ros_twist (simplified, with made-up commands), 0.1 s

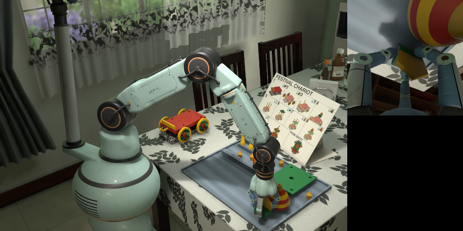R 104 -520 39, -1 1 -100, -32 -95 -1, 40, tips 0 -27 147, 25 14 147, -24 14 147. Base. Camera -853 -871 961, 71 53 -47, 57 -82 -6

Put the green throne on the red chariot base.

twist: {linear: {x: -0.001, y: 0.001, z: 0.011}, angular: {x: 0.00, y: 0.00, z: 0.00}}
gripper: {position: 0.024}
thumb: {thumb_x: 0.000, thumb_y: 0.000, thumb_z: 0.000}
index: {index_x: 0.000, index_y: 0.000, index_z: 0.000}
middle: {middle_x: 0.000, middle_y: 0.000, middle_z: 0.000}
cmd_vel: {linear: {x: 0.000, y: 0.000}, angular: {z: 0.00}}
